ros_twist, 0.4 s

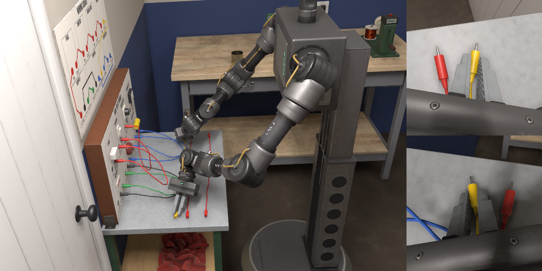R 545 -267 16, 28 -65 -71, -92 -40 0, 10. L 544 263 16, 29 65 -71, 91 -41 0, 11. Base. Camera 391 1450 1128, 3 -84 -54, -100 0 -5

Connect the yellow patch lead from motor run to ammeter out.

right_twist: {linear: {x: -0.038, y: 0.017, z: 0.068}, angular: {x: 0.03, y: -0.02, z: 0.15}}
right_gripper: {position: 0.000}
left_twist: {linear: {x: -0.041, y: -0.019, z: 0.071}, angular: {x: -0.03, y: 0.01, z: -0.16}}
left_gripper: {position: 0.001}
cmd_vel: {linear: {x: 0.000, y: 0.000}, angular: {z: 0.000}}
